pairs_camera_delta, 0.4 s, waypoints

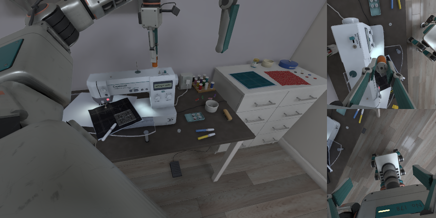R 154 -61 178, 0 75 66, 80 40 -45, 144. L -41 -232 599, 0 76 65, -16 65 -75, 26. Camera 661, 0 -75 -66

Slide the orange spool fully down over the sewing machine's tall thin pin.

R: position x=+0 y=+0 z=+0 | L: position x=-108 y=-77 z=+93 rotation rx=+0.4 ry=-0.2 rz=+0.1 grip=-6
